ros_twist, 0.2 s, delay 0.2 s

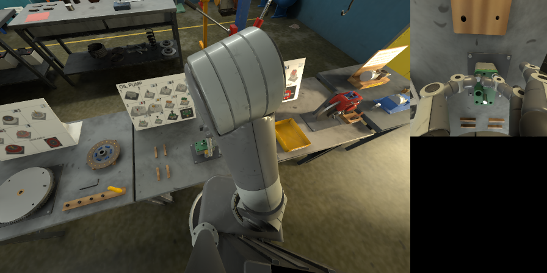R 400 186 86, 0 1 -100, -92 -39 0, 5, tips 0 -16 158, 30 95 176, 0 13 160, -30 95 176. Base. Head 8 60. Camera 6 166 791, 50 7 -87, 14 -99 0

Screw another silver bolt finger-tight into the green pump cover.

twist: {linear: {x: -0.002, y: 0.001, z: 0.000}, angular: {x: -0.01, y: 0.00, z: 0.10}}
gripper: {position: 0.010}
thumb: {thumb_x: 0.000, thumb_y: -0.016, thumb_z: 0.003}
index: {index_x: 0.000, index_y: 0.000, index_z: 0.000}
middle: {middle_x: 0.000, middle_y: 0.020, middle_z: 0.003}
ring: {ring_x: 0.000, ring_y: 0.000, ring_z: 0.000}
cmd_vel: {linear: {x: 0.000, y: 0.000}, angular: {z: 0.00}}
head: {pan: 0.00, tilt: 0.00}
